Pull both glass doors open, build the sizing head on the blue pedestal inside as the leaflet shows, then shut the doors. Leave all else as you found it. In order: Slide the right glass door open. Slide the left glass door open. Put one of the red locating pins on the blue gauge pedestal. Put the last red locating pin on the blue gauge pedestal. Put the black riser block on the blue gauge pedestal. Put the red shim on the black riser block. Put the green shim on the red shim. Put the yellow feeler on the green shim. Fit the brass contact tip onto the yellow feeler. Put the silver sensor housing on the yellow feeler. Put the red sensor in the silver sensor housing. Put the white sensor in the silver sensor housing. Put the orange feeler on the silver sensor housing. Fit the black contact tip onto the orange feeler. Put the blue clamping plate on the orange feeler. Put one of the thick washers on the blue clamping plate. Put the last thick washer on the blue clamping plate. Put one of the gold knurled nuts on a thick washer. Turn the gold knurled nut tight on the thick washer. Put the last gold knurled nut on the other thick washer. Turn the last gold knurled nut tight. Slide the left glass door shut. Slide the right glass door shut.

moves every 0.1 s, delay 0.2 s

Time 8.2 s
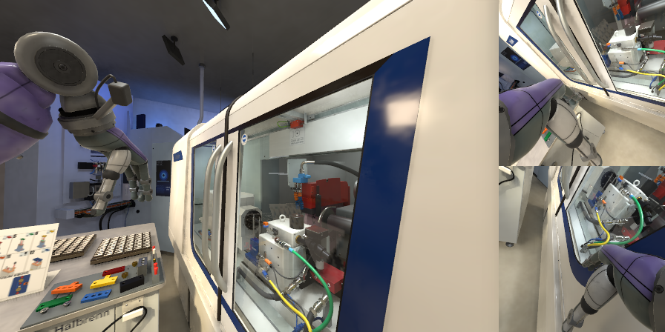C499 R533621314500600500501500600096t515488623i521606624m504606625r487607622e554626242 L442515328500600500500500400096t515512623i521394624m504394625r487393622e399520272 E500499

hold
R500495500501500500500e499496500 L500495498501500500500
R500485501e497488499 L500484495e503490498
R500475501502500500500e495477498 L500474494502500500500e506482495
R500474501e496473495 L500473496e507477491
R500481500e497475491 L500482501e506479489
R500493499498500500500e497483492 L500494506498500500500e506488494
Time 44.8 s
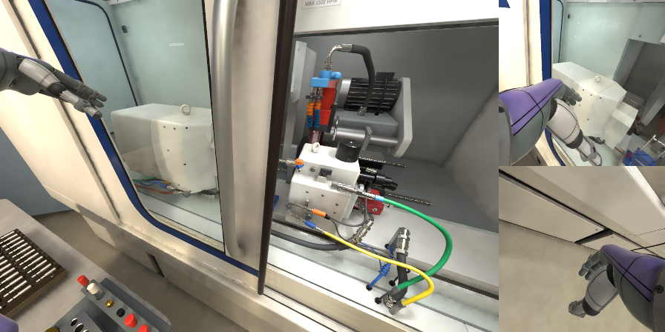C531 R594704215484588455578539549052t515513625i521580625m504580625r488581622e553604175 L426514335557569543555507416094t515508624i521399625m504398625r488398622e382506228 E515531

L546470481501500496500t500495500i500503500m500501500r500506500
L548472480501500495500t500490500i500505500m500503500r500506500e515473497
L550476480501501494500t500497500i500502500m500502500r500502500e519471494
L552480480501501494500t500497500i500504500m500505500r500504500e520472495
L553487480501501494500m500505500r500502500e515479504
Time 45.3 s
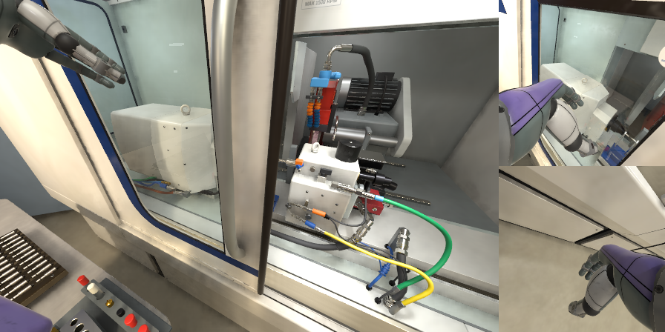C531 R594704215484588455578539549052t515513625i521580625m504580625r488581622e553604175 L449499326562565545555504417068t515493624i521411626m504408625r488411622e389493226 E515531

L553490480501500494500t500491500i500504500m500502500e510483513
L555496485501500495500t500481499i500509500m500504500e512481521
L555502492501501495500t500501500i500500499m500501500e517478528
L550508505i500497500m500501500e520478535
L542511514e521481539
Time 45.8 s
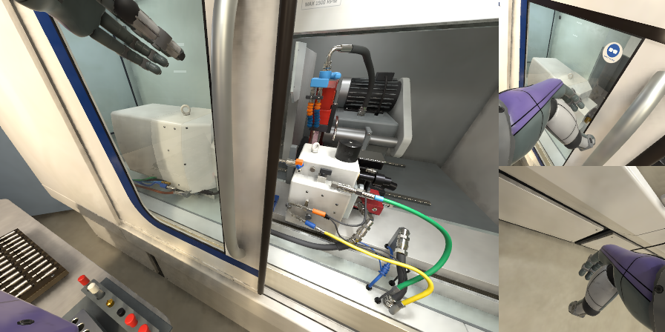C531 R594704215484588455578539549052t515513625i521580625m504580625r488581622e553604175 L478496318567558546556501417050t515481624i521418625m504414625r488413622e398482234 E515531

L533512518e519486538
L524509515e515491530
L512505508e508496516
L505502503
hold
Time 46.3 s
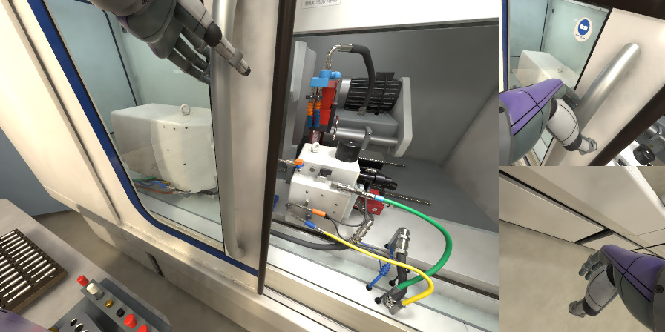C531 R594704215484588455578539549052t515513625i521580625m504580625r488581622e553604175 L493500324568558545555500417064t515492624i521413626m504413625r488413622e407475249 E515531

hold
hold
hold
Lt500494500i500505500m500506500r500506500
Lt500489500i500511500m500511500r500511500
Lt500488500i500511500m500512500r500512500
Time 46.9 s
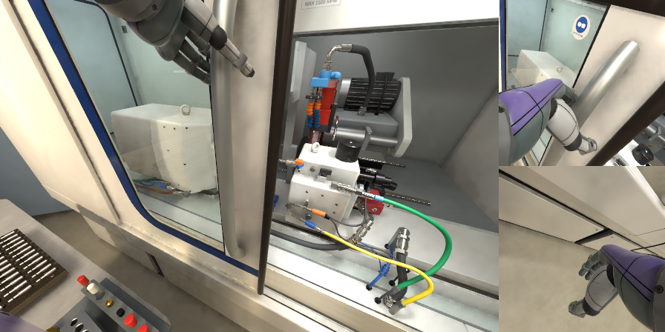C531 R594704215484588455578539549052t515513625i521580625m504580625r488581622e553604175 L493500324568557545555500417062t515491625i521414626m504415625r488414622e407475249 E515531

Lt500489500i500512500m500512500r500512500
Lt500499500i500502500m500501500r500506500
Lt500488498i500508499m500504499r500505500
Lt500498500i500504500m500503500
Lt500499500i500502500m500501500
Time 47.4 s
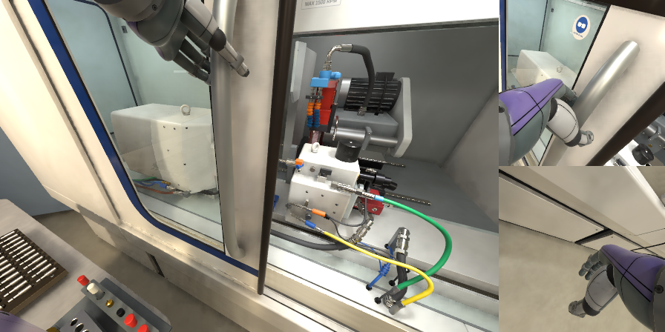C531 R594704215484588455578539549052t515513625i521580625m504580625r488581622e553604175 L493500324568557545555500417036t515478624i521427625m504427625r488429622e407475249 E515531

Lt500491498i500506499m500504499
Lt499500500i500501500m500501500
L492502504500498500500t500495499i500504499m500502500e494506505
L479505509500495500500t500505501i500497500e485515511
L465509515499492500500i500498500e479520509
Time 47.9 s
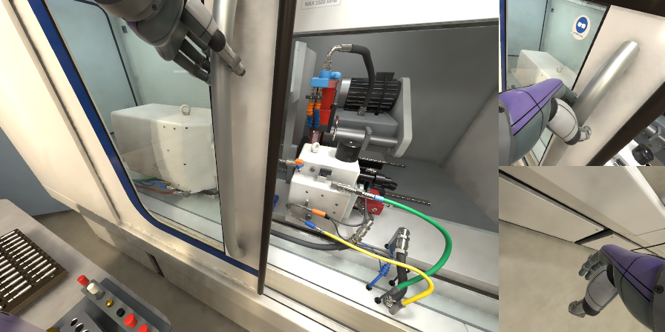C531 R594704215484588455578539549052t515513625i521580625m504580625r488581622e553604175 L492500325568557546556500417025t515473624i521434625m504431625r488431622e406475250 E515531

L451512521499488500500i500497501e476523505
L441514526499487500500t493482499m500499500
L433517530499486499500t492467500
L427519535499486499500t489457499
L428522537498486499500t486450497
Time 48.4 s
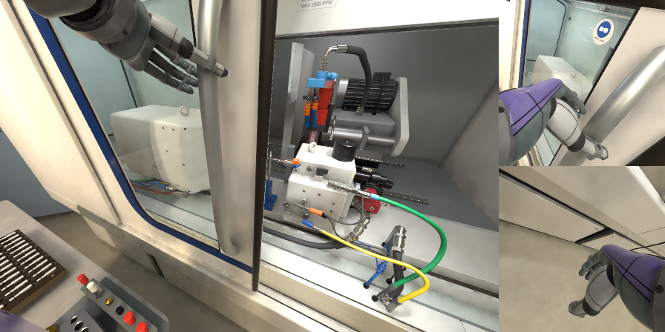C531 R593705216484588455577540550052t515513625i521580625m504580625r488581622e551604177 L473503333559556558570501428062t529508623i521431626m504431625r488431622e394485254 E515531

L434523536498486500500t486445495
L440521534499486501500t489444491
L442518531500486501500t491454489
L441515528500486500500t493470490
L442514524500486500500t495484494
